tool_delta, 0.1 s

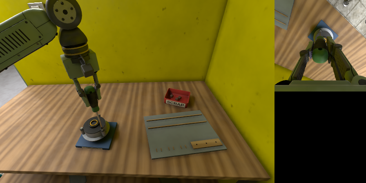R -168 262 347, -1 100 1, -83 0 -55, 31. Base. Camera 511, -3 58 81, 100 6 0

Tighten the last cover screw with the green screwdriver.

R501499503500501559491 B500500500
